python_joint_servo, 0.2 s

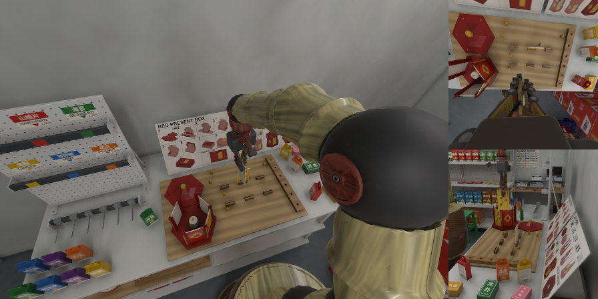R joints -10 -3 26 101 -5 56 -5, 513 64 326, 2 -7 -100, 30 -95 7, 2. Torso joints 256. Camera 54 184 945, 66 -7 -75, -11 -99 0
arm.servo_j([-0.171, -0.057, 0.458, 1.757, -0.084, 0.975, -0.086])
arm.gripper.move(0.002)
torso.move(0.256)

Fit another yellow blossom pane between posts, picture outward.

arm.servo_j([-0.259, -0.046, 0.454, 1.750, -0.086, 0.985, -0.303])
arm.gripper.move(0.000)
